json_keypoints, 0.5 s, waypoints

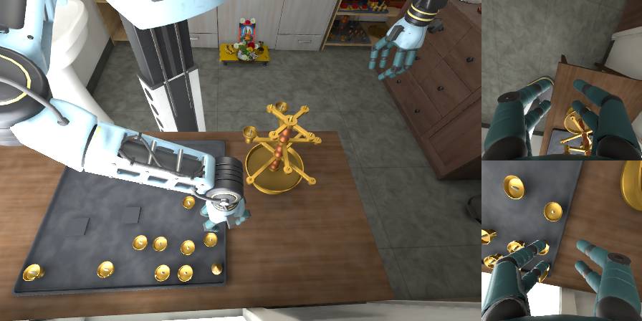R 486 -212 113, 0 0 -100, 42 91 0, 43, tips 19 -30 131, 19 30 130, -19 29 131, -19 -30 131. L 502 380 299, 0 0 -100, 88 -47 0, 32, tips 19 24 131, 19 -24 131, -19 -24 131, -19 24 131. Base. Camera 622 -321 686, -36 39 -85, 68 74 5
{"right": {"points": [486.0, -211.1, 232.7, 472.6, -240.4, 112.8, 499.1, -182.8, 112.6], "thumb": [19.0, -30.0, 130.5], "index": [18.6, 29.7, 130.5], "middle": [-18.6, 29.5, 130.7], "ring": [-18.6, -29.6, 130.7]}, "left": {"points": [501.5, 380.5, 419.0, 524.8, 367.8, 299.2, 478.9, 392.1, 298.9], "thumb": [18.8, 24.2, 131.3], "index": [18.6, -24.0, 130.7], "middle": [-18.6, -24.5, 130.8], "ring": [-18.6, 24.2, 131.0]}, "base": [0.0, 0.0, 0.000]}

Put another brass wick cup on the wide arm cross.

{"right": {"points": [484.7, -267.1, 190.3, 471.1, -296.1, 70.3, 498.4, -238.7, 70.2], "thumb": [19.0, -29.9, 130.5], "index": [18.6, 29.8, 130.4], "middle": [-18.6, 29.2, 130.7], "ring": [-18.6, -29.8, 130.7]}, "left": {"points": [501.5, 380.3, 419.0, 524.8, 367.7, 299.1, 478.8, 392.1, 298.9], "index": [18.6, -24.9, 130.6], "middle": [-18.6, -24.4, 130.7], "ring": [-18.6, 24.7, 130.9]}, "base": [-0.2, 0.3, 0.001]}
